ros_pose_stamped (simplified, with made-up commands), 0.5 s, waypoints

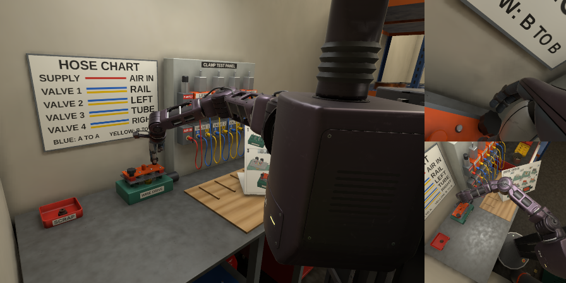R 480 -585 121, 0 0 -100, 34 -94 0, 43, tips 12 11 104, 20 67 105, 5 67 105, -8 34 53, -18 33 48. Base. Camera 203 325 497, 4 -95 -30, -100 -5 4
pose: {position: {x: 0.4798, y: -0.5853, z: 0.1215}, orientation: {x: 0.985, y: 0.175, z: 0.000, w: 0.001}}
gripper: {position: 0.0432}
thumb: {thumb_x: 0.0118, thumb_y: 0.0114, thumb_z: 0.1041}
index: {index_x: 0.0201, index_y: 0.0671, index_z: 0.1054}
middle: {middle_x: 0.0055, middle_y: 0.0673, middle_z: 0.1051}
ring: {ring_x: -0.0082, ring_y: 0.0336, ring_z: 0.0529}
little: {little_x: -0.0183, little_y: 0.0328, little_z: 0.0481}
base: {forward: 0.0000, left: 0.0000, turn_left: 0.000}

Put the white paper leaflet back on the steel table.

pose: {position: {x: 0.4815, y: -0.5717, z: 0.1662}, orientation: {x: 0.985, y: 0.175, z: 0.000, w: 0.001}}
gripper: {position: 0.0430}
thumb: {thumb_x: 0.0121, thumb_y: 0.0117, thumb_z: 0.1042}
index: {index_x: 0.0199, index_y: 0.0671, index_z: 0.1054}
middle: {middle_x: 0.0054, middle_y: 0.0677, middle_z: 0.1048}
ring: {ring_x: -0.0082, ring_y: 0.0336, ring_z: 0.0559}
little: {little_x: -0.0182, little_y: 0.0326, little_z: 0.0492}
base: {forward: 0.0001, left: 0.0001, turn_left: 0.000}
